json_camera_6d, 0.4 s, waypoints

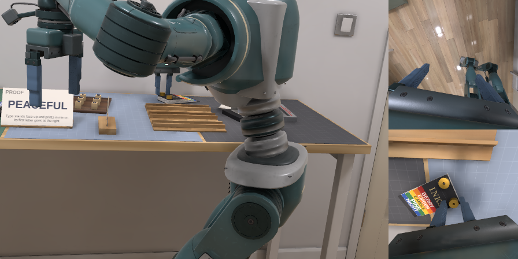R -119 -144 1870, -8 96 29, -90 6 -44, 31. L -257 -67 920, -8 95 29, 34 -24 91, 110. Base. Camera 1264, 8 -95 -29
{"right": {"position": [-0.119, -0.144, 1.870], "rotation": [0.432, 0.290, -0.854, -0.898, 0.058, -0.435], "gripper": 0.031}, "left": {"position": [-0.257, -0.067, 0.920], "rotation": [-0.938, -0.170, 0.303, 0.338, -0.244, 0.909], "gripper": 0.110}, "base": [0.000, 0.000, 0.000]}

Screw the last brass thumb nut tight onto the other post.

{"right": {"position": [-0.120, -0.144, 1.870], "rotation": [0.740, 0.245, -0.627, -0.668, 0.160, -0.727], "gripper": 0.000}, "left": {"position": [-0.257, -0.067, 0.920], "rotation": [-0.938, -0.171, 0.302, 0.338, -0.244, 0.909], "gripper": 0.110}, "base": [0.000, 0.000, 0.000]}
